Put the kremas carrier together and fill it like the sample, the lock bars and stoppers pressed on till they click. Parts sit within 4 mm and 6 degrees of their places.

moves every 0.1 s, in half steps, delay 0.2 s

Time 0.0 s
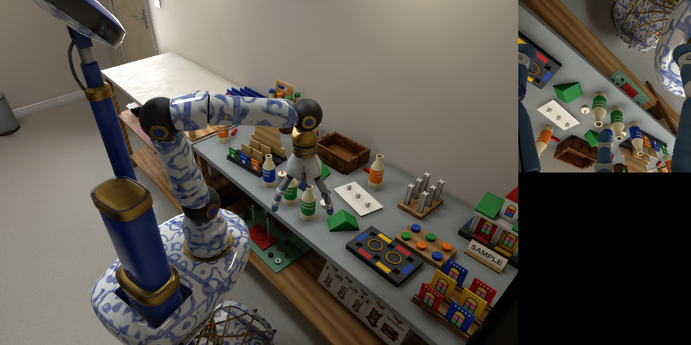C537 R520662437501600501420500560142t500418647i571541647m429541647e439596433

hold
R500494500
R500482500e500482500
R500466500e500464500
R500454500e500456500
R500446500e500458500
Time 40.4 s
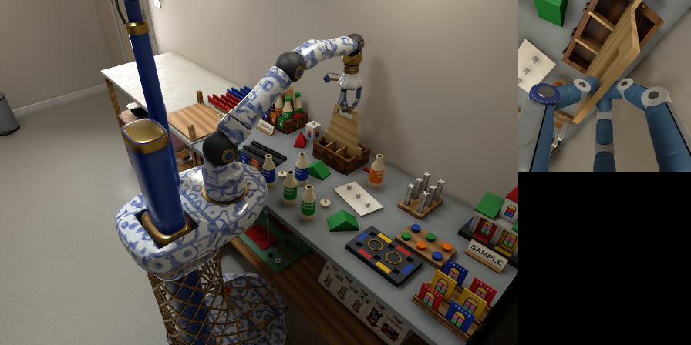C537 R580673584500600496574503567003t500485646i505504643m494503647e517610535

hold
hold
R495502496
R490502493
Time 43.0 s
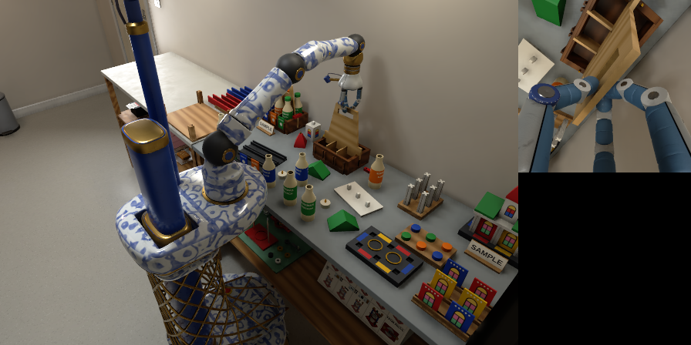C537 R581673584500600496574503567003t500485646i505504643m493503647e518611536

R497502501
R496506500
R492508499
R502498501
R506500502i497490496m507493495
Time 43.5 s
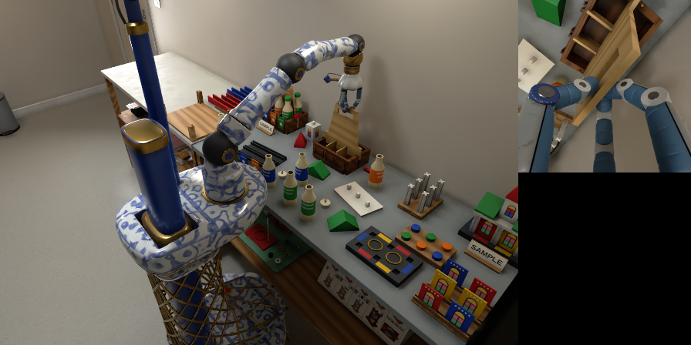C537 R580673584500600496574503567003t500485646i505504643m493503647e517610535

hold
hold
hold
hold
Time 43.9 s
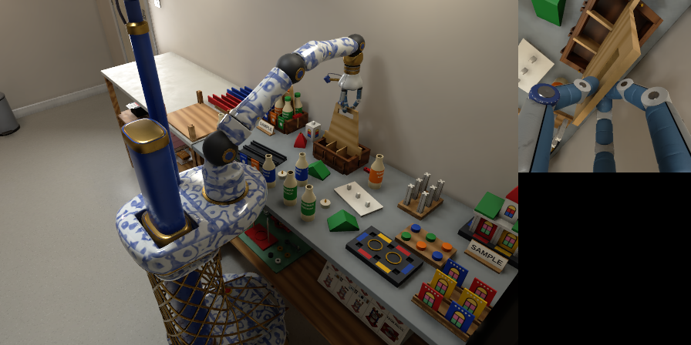C537 R580673584500600496574503567003t500485646i505504643m493503647e518611536

R502476501
R500454500
R500450500
R500458500
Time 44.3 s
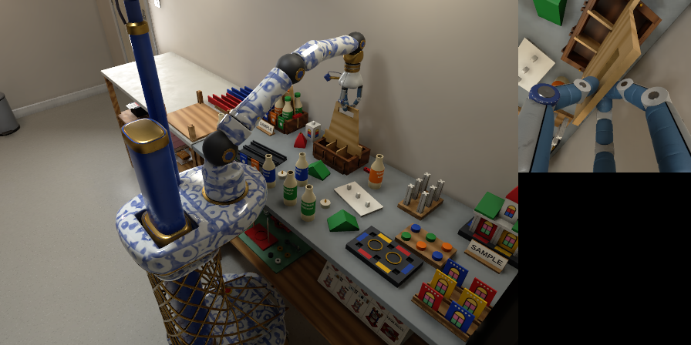C537 R581667584500600496574503567003t500485646i505504643m493504647e518611536

R500476500
hold
hold
hold
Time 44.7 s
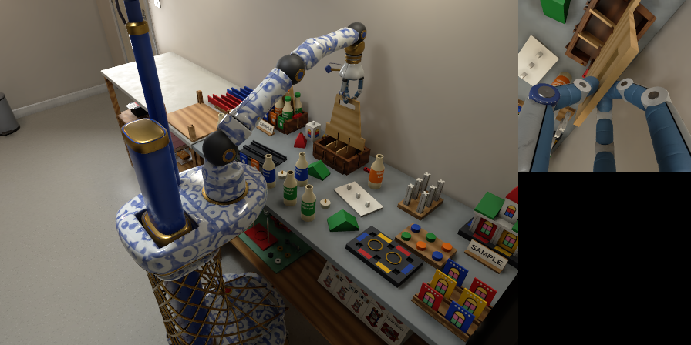C537 R581663584500600496574503567003t500485646i505504643m494504647e518612537

hold
R496500500503504499500
R492502499503508499500
R494504498
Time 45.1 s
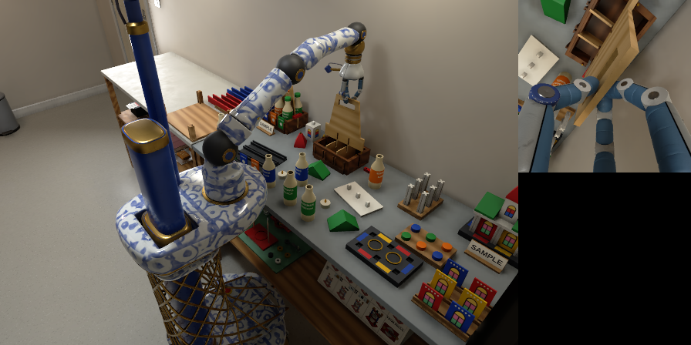C537 R580663584500600496575502566003t500485646i505504643m494504647e517611536

R498506499
R500508500
R498508499
R498508499
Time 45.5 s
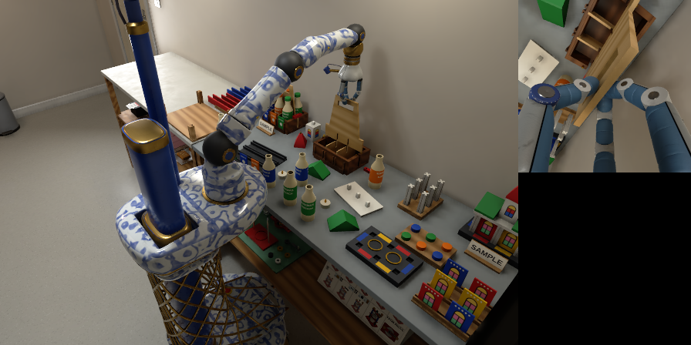C537 R580665584500600497576502565003t500485646i505504643m494504647e516609535

R500512500
R501498503
hold
hold
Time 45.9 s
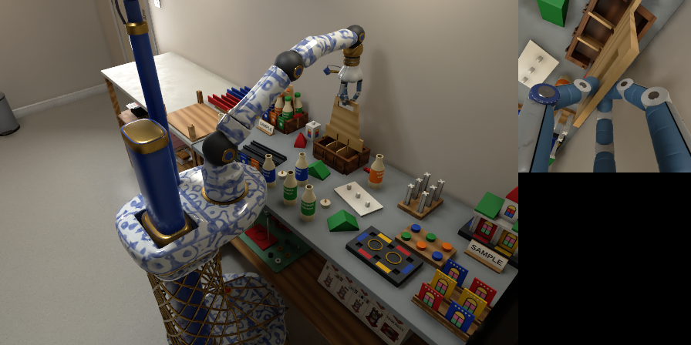C537 R580665584500600497576502565003t500485646i505504643m494504647e516609535

hold
hold
hold
R499498497501502503500
R497496497500502504500i497490496m506491495
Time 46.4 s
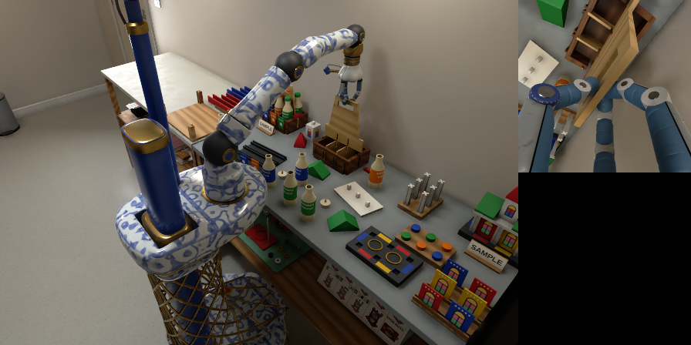C537 R580665584500600497576502565003t500485646i505504643m494504647e516610536

R499500497
R498504499499502502500
R500508500
R501510498
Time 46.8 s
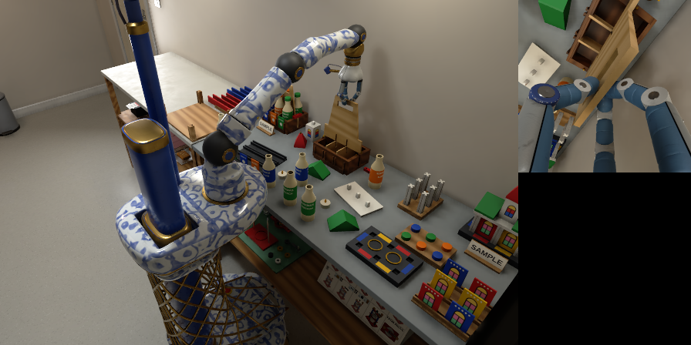C537 R579665584498600497577504563003t500485646i505504643m494504647e517611536

R501508498
hold
hold
hold
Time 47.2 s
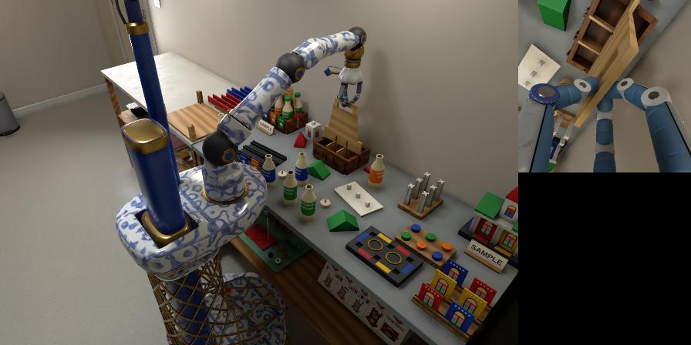C537 R579667584498600497577504563003t500485646i505504643m494504647e517611535

hold
R499504502500498500500
R499508502
R500510500
R498508499
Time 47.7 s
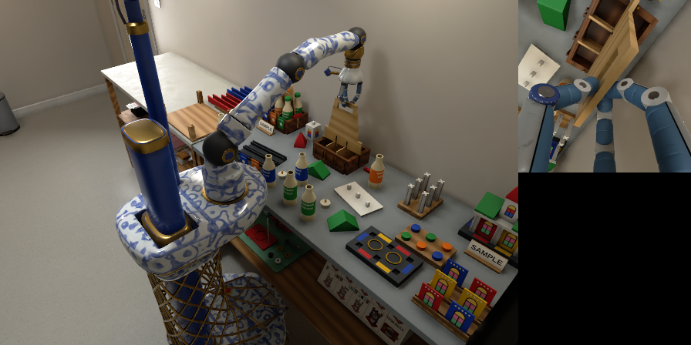C537 R579668584498600497577504564003t500485646i505504643m494504647e517611536

R498508499
R500508500
R501510498
R501510498
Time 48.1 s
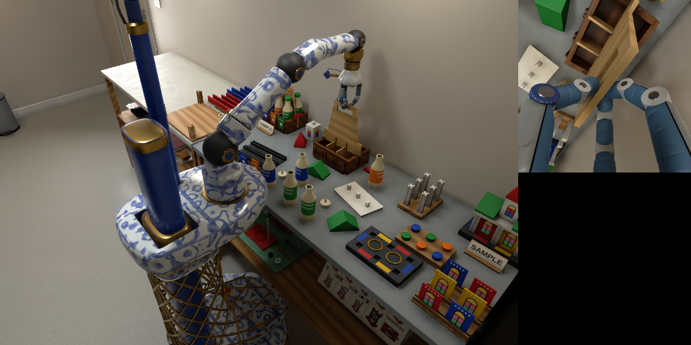C537 R579670584498600497577504564003t500485646i505504643m494504647e517611535

R500508500
R500510500
R500510500
R498508499
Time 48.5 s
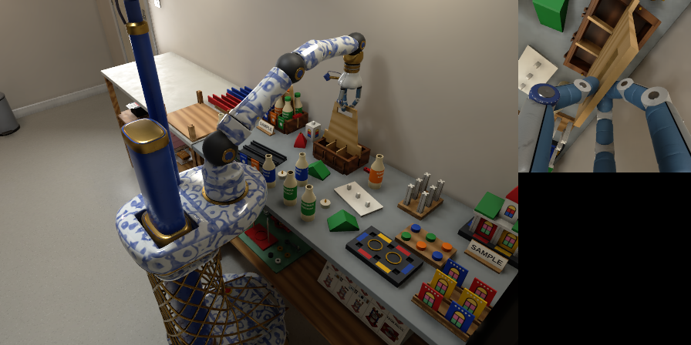C537 R579672584498600497577504564003t500485646i505504643m494504647e517611535

R498508499
R500508500
hold
hold
